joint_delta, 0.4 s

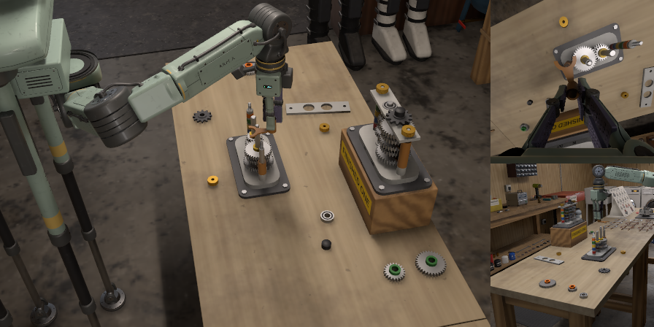R joints 76 115 -75 96 117 -100 47, 667 -181 204, 0 0 -100, 37 93 0, 19. Torso joints 607. Base. Camera 438 -1233 1054, 11 73 -68, 98 -19 -4

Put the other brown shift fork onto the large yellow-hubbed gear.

R512496508511503499678490 B500500500
